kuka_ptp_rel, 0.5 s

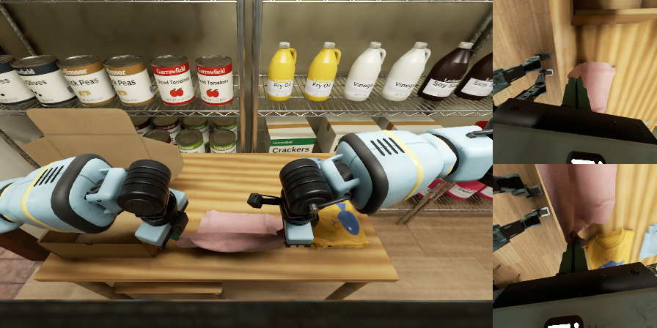R joints 103 30 -105 127 -100 81 9, 323 -106 988, 9 -5 -99, 100 -1 9, 2. L joints 80 46 -81 133 71 -98 160, 323 177 986, 9 5 -99, 96 -27 7, 2. Torso joints 510. Base. Head 0 44. Camera 105 0 1439, 72 0 -69, 0 -100 0

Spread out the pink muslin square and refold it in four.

R: PTP_REL {A1 -2.03, A2 -0.30, A3 -2.11, A4 0.00, A5 -0.48, A6 -2.21, A7 0.55}
R: GRIP(5.1)
L: PTP_REL {A1 -2.84, A2 0.38, A3 -1.41, A4 0.26, A5 -1.03, A6 1.46, A7 0.32}
L: GRIP(5.3)
